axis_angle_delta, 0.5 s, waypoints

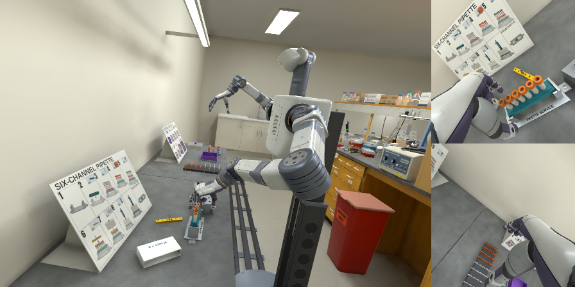R 376 -409 462, 0 0 -100, 100 0 0, 96, tips 15 -12 123, 21 106 124, 4 106 125, -13 107 122, -28 104 102. L 428 224 117, 8 0 -100, -100 4 -8, 47, tips 15 -5 124, 15 -89 126, 6 -44 74, -10 -41 66, -22 -39 60. Base. Camera 434 1026 565, -4 -98 -22, -99 2 12

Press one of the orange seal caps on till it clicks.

right position: 0.0 0.0 0.0
left position: 0.1 0.1 -3.1; rotation: 0.99 -0.01 -0.11 0.4; gripper: 4.7; thumb: 0.0 0.0 0.0; index: 0.0 -0.1 0.0; middle: 0.0 0.0 -0.1; ring: 0.0 0.0 0.0; little: 0.0 0.0 0.0
base: 0.0 0.0 0.0
